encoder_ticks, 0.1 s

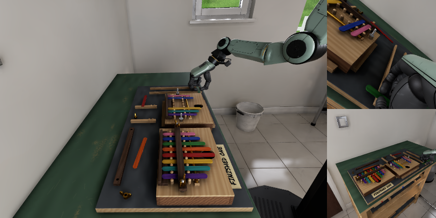R joints 44 13 75 34 -71 -67, 529 -272 28, 1 0 -100, 96 29 1, 0, tips 22 41 130, 24 69 131, 7 52 89, -13 48 80. Torso joints 797. Camera 431 629 434, 28 -82 -50, -95 -30 -3
2550,2196,2906,2434,1235,1283,0,22,41,130,24,69,131,7,52,89,-13,48,80,797

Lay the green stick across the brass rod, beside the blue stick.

2550,2195,2911,2431,1231,1285,0,23,43,127,25,66,129,8,52,86,-13,48,76,797
